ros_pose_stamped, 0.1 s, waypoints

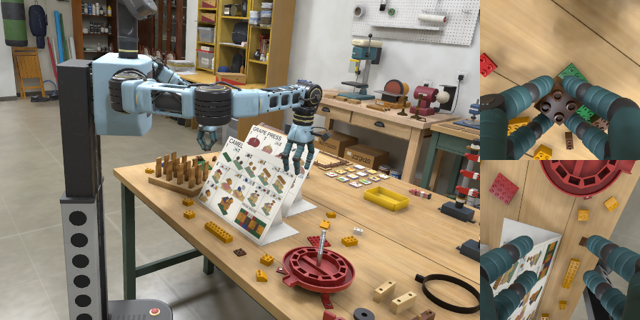R 573 -278 1100, 0 0 -100, -70 -72 0, 46, tips 19 -31 131, 19 31 131, -19 30 131, -19 -30 131. L 369 501 911, -1 -2 -100, -88 48 0, 5, tips 19 9 131, 19 -13 131, -19 -12 130, -19 10 130. Base. Camera 189 -1369 1501, 18 93 -33, 98 -16 7
right_pose: {position: {x: 0.5726, y: -0.2781, z: 1.1005}, orientation: {x: -0.926, y: 0.377, z: 0.003, w: 0.001}}
right_gripper: {position: 0.0457}
right_thumb: {thumb_x: 0.0186, thumb_y: -0.0310, thumb_z: 0.1313}
right_index: {index_x: 0.0186, index_y: 0.0309, index_z: 0.1309}
right_middle: {middle_x: -0.0186, middle_y: 0.0302, middle_z: 0.1309}
right_ring: {ring_x: -0.0186, ring_y: -0.0302, ring_z: 0.1309}
left_pose: {position: {x: 0.3694, y: 0.5008, z: 0.9112}, orientation: {x: 0.511, y: -0.860, z: 0.005, w: 0.007}}
left_gripper: {position: 0.0053}
left_thumb: {thumb_x: 0.0186, thumb_y: 0.0087, thumb_z: 0.1313}
left_index: {index_x: 0.0186, index_y: -0.0128, index_z: 0.1307}
left_middle: {middle_x: -0.0186, middle_y: -0.0119, middle_z: 0.1304}
left_ring: {ring_x: -0.0186, ring_y: 0.0104, ring_z: 0.1302}
base: {forward: 0.0000, left: 0.0000, turn_left: 0.000}

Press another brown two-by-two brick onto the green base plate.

right_pose: {position: {x: 0.5734, y: -0.2784, z: 1.1011}, orientation: {x: -0.926, y: 0.377, z: 0.003, w: 0.001}}
right_gripper: {position: 0.0458}
right_thumb: {thumb_x: 0.0186, thumb_y: -0.0311, thumb_z: 0.1313}
right_index: {index_x: 0.0186, index_y: 0.0311, index_z: 0.1306}
right_middle: {middle_x: -0.0186, middle_y: 0.0303, middle_z: 0.1309}
right_ring: {ring_x: -0.0186, ring_y: -0.0303, ring_z: 0.1309}
left_pose: {position: {x: 0.3716, y: 0.5575, z: 0.8319}, orientation: {x: 0.485, y: -0.874, z: -0.001, w: 0.001}}
left_gripper: {position: 0.0000}
left_thumb: {thumb_x: 0.0171, thumb_y: -0.0051, thumb_z: 0.1248}
left_index: {index_x: 0.0216, index_y: 0.0070, index_z: 0.1215}
left_middle: {middle_x: -0.0156, middle_y: 0.0072, middle_z: 0.1210}
left_ring: {ring_x: -0.0156, ring_y: -0.0060, ring_z: 0.1228}
base: {forward: -0.0002, left: -0.0002, turn_left: 0.000}
